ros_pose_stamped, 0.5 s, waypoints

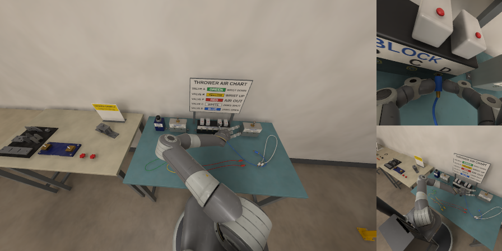R 717 -82 51, 72 -31 -62, 1 -88 47, 11, tips 0 -19 158, 30 126 155, 0 15 162, -30 123 158. Base. Head 6 49. Camera 18 165 916, 66 7 -75, 10 -99 0
pose: {position: {x: 0.7171, y: -0.0815, z: 0.0511}, orientation: {x: 0.893, y: 0.101, z: 0.380, w: 0.218}}
gripper: {position: 0.0107}
thumb: {thumb_x: 0.0000, thumb_y: -0.0189, thumb_z: 0.1580}
index: {index_x: 0.0303, index_y: 0.1263, index_z: 0.1553}
middle: {middle_x: 0.0000, middle_y: 0.0151, middle_z: 0.1617}
ring: {ring_x: -0.0303, ring_y: 0.1234, ring_z: 0.1582}
base: {forward: 0.0000, left: 0.0000, turn_left: 0.000}
head: {pan: 0.102, tilt: 0.851}

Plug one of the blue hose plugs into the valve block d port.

pose: {position: {x: 0.7116, y: -0.0838, z: 0.0462}, orientation: {x: 0.888, y: 0.105, z: 0.393, w: 0.215}}
gripper: {position: 0.0186}
thumb: {thumb_x: 0.0000, thumb_y: -0.0218, thumb_z: 0.1579}
index: {index_x: 0.0303, index_y: 0.1253, index_z: 0.1563}
middle: {middle_x: 0.0000, middle_y: 0.0201, middle_z: 0.1604}
ring: {ring_x: -0.0303, ring_y: 0.1249, ring_z: 0.1568}
base: {forward: -0.0001, left: 0.0000, turn_left: 0.000}
head: {pan: 0.100, tilt: 0.851}
